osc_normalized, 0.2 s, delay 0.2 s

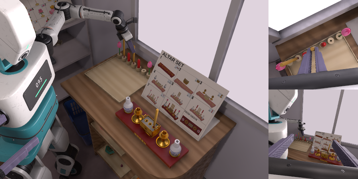R 221 -259 481, 37 93 -7, 93 -38 -4, 128. L 402 614 149, 28 19 -94, 56 -83 0, 11. Camera 629 -614 1089, -12 68 -72, 98 18 0

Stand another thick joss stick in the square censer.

[0.000, 0.000, 0.000, 0.000, 0.000, 0.000, -1.00, 0.000, -0.001, 0.125, 0.000, 0.000, 0.000, 0.86]
